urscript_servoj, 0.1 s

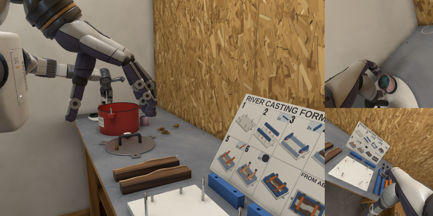R joints -37 71 81 123 89 -98 14, 344 -481 347, 0 0 -100, 100 0 0, 96, tips 15 -12 123, 21 106 124, 4 106 125, -13 107 122, -28 104 102. L joints 42 77 -52 63 43 -65 79, 465 781 82, 1 9 -100, -14 -99 -9, 48, tips 15 -16 124, 24 -78 125, 6 -79 125, -10 -40 66, -21 -39 59. Torso joints 696. Camera 304 -891 450, 28 93 -24, 95 -30 -2
servoj([-0.6521, 1.2348, 1.4183, 2.1447, 1.5534, -1.7077, 0.2435]) # right
rq_move(0) # right
set_thumb([0.015, -0.012, 0.123]) # right
set_index([0.021, 0.106, 0.124]) # right
set_middle([0.004, 0.106, 0.125]) # right
set_ring([-0.013, 0.107, 0.122]) # right
set_little([-0.028, 0.104, 0.102]) # right
servoj([0.7384, 1.3423, -0.9057, 1.0999, 0.7418, -1.1275, 1.3849]) # left
rq_move(128) # left
set_thumb([0.015, -0.016, 0.124]) # left
set_index([0.024, -0.078, 0.125]) # left
set_middle([0.006, -0.079, 0.125]) # left
set_ring([-0.010, -0.040, 0.066]) # left
set_little([-0.021, -0.039, 0.059]) # left
set_torso([0.696])

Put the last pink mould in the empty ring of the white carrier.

servoj([0.7570, 1.3308, -0.8998, 1.1084, 0.7229, -1.1848, 1.4179]) # left
rq_move(120) # left
set_thumb([0.015, -0.014, 0.124]) # left
set_index([0.024, -0.080, 0.125]) # left
set_middle([0.006, -0.080, 0.125]) # left
set_ring([-0.010, -0.040, 0.067]) # left
set_little([-0.021, -0.039, 0.060]) # left
